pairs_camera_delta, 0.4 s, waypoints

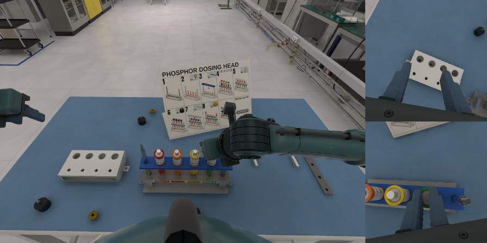R 91 85 500, -12 27 95, 97 -17 17, 11. L -399 -8 445, -8 26 96, 99 -12 11, 45. Base. Head 0 45. Camera 610, 0 -71 -70

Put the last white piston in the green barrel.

R: position x=+1 y=+3 z=+3 rotation rx=-0.5 ry=+0.0 rz=+0.0 grip=+13 | L: position x=+0 y=+0 z=+1 | base forward=+0 left=+0 turn_left=+0.0
